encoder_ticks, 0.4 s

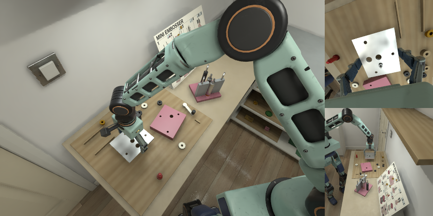R joints -28 55 30 96 -38 40 -51, 368 401 62, 0 1 -100, 78 62 0, 122. Torso joints 432. Base. Camera 68 356 743, 54 -14 -83, -18 -98 4
1729,2669,2388,3138,1612,2504,1467,122,432,0,0,2048

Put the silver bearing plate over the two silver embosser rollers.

1855,2596,2399,3192,1649,2519,1414,112,432,0,0,2048
